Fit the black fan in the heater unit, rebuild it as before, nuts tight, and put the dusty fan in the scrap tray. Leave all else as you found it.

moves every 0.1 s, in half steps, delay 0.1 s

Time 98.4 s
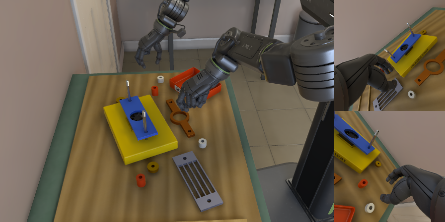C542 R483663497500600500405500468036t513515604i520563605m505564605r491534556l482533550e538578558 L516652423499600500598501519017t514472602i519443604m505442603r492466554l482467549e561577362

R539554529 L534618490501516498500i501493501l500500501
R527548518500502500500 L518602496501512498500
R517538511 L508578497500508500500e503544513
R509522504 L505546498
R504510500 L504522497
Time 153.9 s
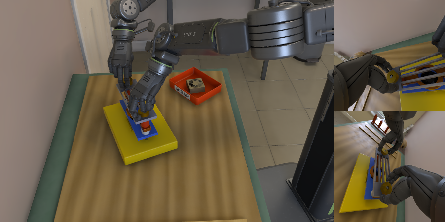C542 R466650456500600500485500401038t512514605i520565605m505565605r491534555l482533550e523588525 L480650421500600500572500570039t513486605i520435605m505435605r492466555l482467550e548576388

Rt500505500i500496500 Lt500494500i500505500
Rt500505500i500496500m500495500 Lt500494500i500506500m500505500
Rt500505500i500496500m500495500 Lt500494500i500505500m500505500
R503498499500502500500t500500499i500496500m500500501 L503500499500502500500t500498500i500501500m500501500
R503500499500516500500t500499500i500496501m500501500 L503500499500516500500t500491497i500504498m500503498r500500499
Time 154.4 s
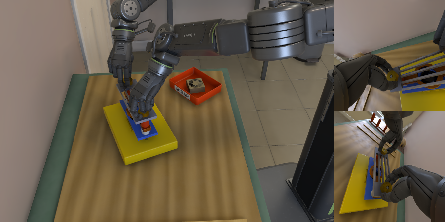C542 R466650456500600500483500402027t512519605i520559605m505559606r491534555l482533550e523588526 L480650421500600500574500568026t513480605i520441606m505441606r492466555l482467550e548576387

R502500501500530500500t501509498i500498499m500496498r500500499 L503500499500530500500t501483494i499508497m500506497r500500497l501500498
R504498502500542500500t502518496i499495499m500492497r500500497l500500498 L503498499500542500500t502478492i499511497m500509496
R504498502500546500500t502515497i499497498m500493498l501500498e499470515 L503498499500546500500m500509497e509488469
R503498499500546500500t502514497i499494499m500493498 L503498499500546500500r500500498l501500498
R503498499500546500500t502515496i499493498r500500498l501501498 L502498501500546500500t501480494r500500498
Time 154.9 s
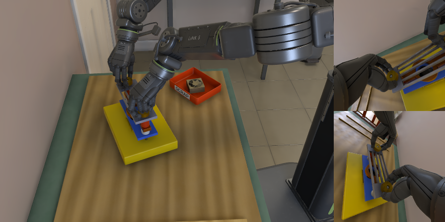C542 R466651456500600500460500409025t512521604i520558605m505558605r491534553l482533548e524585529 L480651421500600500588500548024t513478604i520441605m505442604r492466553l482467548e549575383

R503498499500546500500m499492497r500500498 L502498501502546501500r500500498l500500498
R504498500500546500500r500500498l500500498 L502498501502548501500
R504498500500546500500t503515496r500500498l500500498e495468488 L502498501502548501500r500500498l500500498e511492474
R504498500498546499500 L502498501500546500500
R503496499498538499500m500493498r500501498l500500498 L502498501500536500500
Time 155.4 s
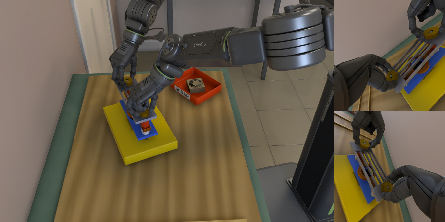C542 R466651456500600501432500427024t512521604i520558605m505558605r492534550l482533545e523578529 L480651421500600500599500516024t513478604i520442605m505442604r492466550l482467545e552573376

R503496499498528499500 L502498501500526500500r500499498l500499499
R503498499500520500500 L504498502500520500500
R504498500500518500500t504516496m500492498r500501498l500501499 L504498502500516500500
R504498500500516500500 L504498502500516500500
R504498502500516500500t504518495i499492498m500491497 L504498502500516500500r499499499l500499499
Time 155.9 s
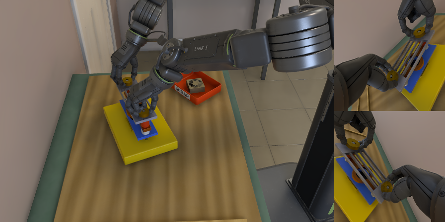C542 R466651456500600500419500441024t511521604i520558605m505558605r492535548l482534544e522576528 L480651421500600500600500498024t514478604i520442605m505442605r492465548l482466544e553572374

R502498501500516500500t504520494i498491497m500490496r500501499l500501499 L504498502500516500500
R502498501500516500500t504521493i498490497 L504498502500516500500
R504498500500516500500 L504498502500516500500
R504496500500516500500e498498490 L503498504500516500500
R504498500500516500500 L503498504500516500500
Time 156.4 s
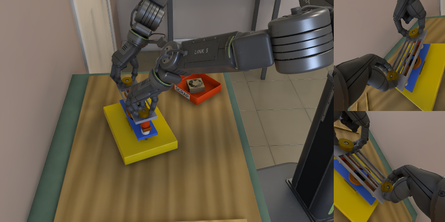C542 R466651456500600500413500451024t512521604i520558605m505558605r492536547l481535542e522576528 L480651421500600500599500486024t514478604i520441605m505442605r491464547l482465543e554572372

R504496502500518500500 L504498502500518500500t498480493
R502496501499526502500 L504498502500526500500
R502496501499534502500 L504498502500534500500e502494501
R502496501499532502500 L505498503500532500500
R504496502500526500500 L505498503500526500500
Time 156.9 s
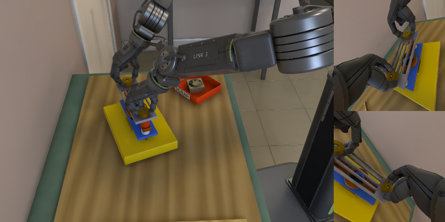C542 R466651456500600499406500467024t511521604i520558605m505558605r492536547l481535542e522577526 L480651421500600500595500469024t514478604i520441605m505442605r491464547l482465543e554571371

R504496502500520500500 L505498503500520500500
R504496502502518501500 L505498503500518500500
R504496502502516501500t505520494 L505498503500516500500
R504498502500500500500 L504498502500500500500
L504498502500494500500
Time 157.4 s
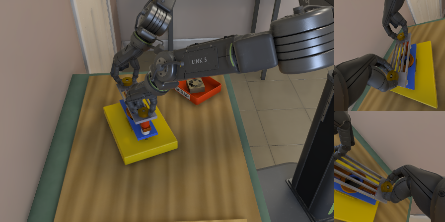C542 R466651456500600500402500480024t511521604i520558605m505558605r492536547l481535542e522577524 L480651421500600500590500456024t514478604i520441605m505442605r491464547l482465543e554571371

hold
hold
hold
R504498502500514500500 L505498503500514500500
R504498502500530500500t504522493i499488497m500489496 L505498503500528500500t498477492i498512496
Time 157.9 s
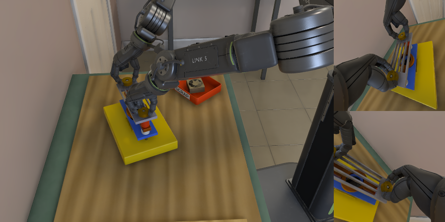C542 R466651456500600500403500477024t512522604i520558605m505558605r492536547l481535542e522578525 L480651421500600500591500459024t514478604i520442605m505442605r491464547l482465543e554571371

R504498502500542500500 L504498504500540500500
R504498500500546500500t505523492i498488497 L506498505500544500500t497477492
R503498499499546502500m499488496 L506498505500544500500m501509497
R504498502500542500500e496502462 L505498503500542500500
R504498502500530500500 L505498503500530500500
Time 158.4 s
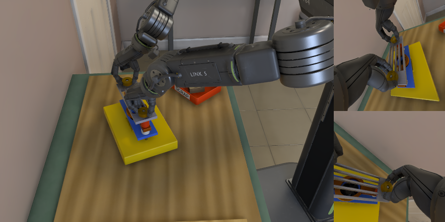C542 R466651456500600499400500507023t512522604i520558605m505558605r492536547l481535542e521579520 L480651421500600499577500436024t514478604i519442605m505442605r491464547l482465543e555576369

hold
hold
L506498505500504500500
hold
hold
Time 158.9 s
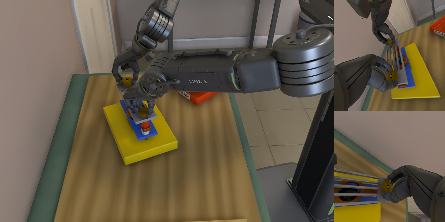C542 R466651456500600499401500516023t512522604i520558605m504558605r492536547l481535542e521579517 L480651421500600500570500429024t514478604i519441605m505442605r491464547l482465543e556580369

hold
Lt496477492
hold
hold
R503498504
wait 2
R503498504500514500500 L506498505499512502500
R503498504500526500500 L506498505499522502500t495477492i500512497
R504498502500534500500e498500463 L506498505500530500500
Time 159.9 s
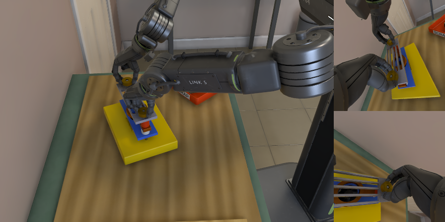C542 R466651456500600499402500520023t512522604i520558605m504557605r492536547l481535542e521579517 L480651421499600500568500427024t514478604i519441605m505442605r491464547l482465543e556580369

R504498502500536500500e498492459 L509498504500530500500
R503498504502526501500 L508498506500524500500
hold
hold
hold
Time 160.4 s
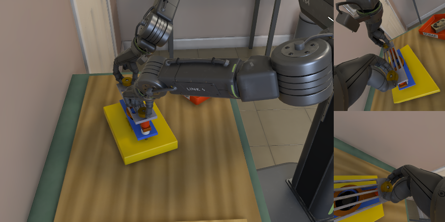C542 R466651456500600500407500537023t512522604i520558605m504557605r492536547l481535542e520578512 L480651421499600500556501417024t513478604i520441605m505442605r491464547l482465543e556585370

hold
R503498504500502500500t504517495i499491497m500492497 L506498505t495483495i499509498m500507498
Rt501506499i500497499m500497499 L504498504498504499500t498494499i500503500m500502500
R503498504497504501500t500499500i500501500m500501500 L505498503498506499500t500501500i500499500m500499500
R504498502497496501500t500499500i500501500m500501500 L505498503t500501500i500499500
R504498502500462500500t500498500i499502500m500502500 L505498503498506499500t500501500i500498500m501498500
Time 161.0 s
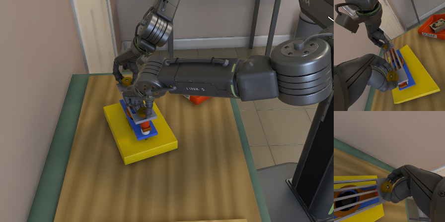C542 R466651456500600500408500539026t512520605i520559605m505559605r492536547l481535542e520578511 L480651421499600500555501416027t514480605i520440605m505441605r491464547l482465543e556585370

R504498502500420500500t500498500i499502500m500502500e502486555 Lt500502500i500497500m500498500
R501498503500392500500t500494500i499506500m500506500r500499501l500500501 L504498502500504500500t500506500i500494500m500494500r500501501l500500501
R504498502500380500500t501495500i500506500l501498502 L504498502500504500500t500508500m500493500r500502503l500500502
R504500502499376502500i501504500m501503500r500498505l500499503e509484563 L504500502500504500500t499505500i500497500m500496500r500501505l500501503
R504498500499376502500i501500500r500499503l501498505 Ll501502505
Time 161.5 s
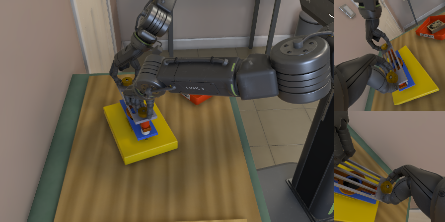C542 R467651456501600500402501478037t512515604i519565605m505564605r492535548l482534544e521575522 L481651421500600500552500415040t513487605i520434605m505434605r491466549l481465544e556585371

R502496501497386501500r500499506 L503498499500502500500r500500502
R498494499496398503500l500500503 Lr500500502l500500502
R496492498496404503500t500505500i500497500r500500504l500500503e507564513 L503498499l500500501
R498494499496398503500i500495500r500500502e511596501 Lr500500502l500500501
R504498502497398501500t500505500
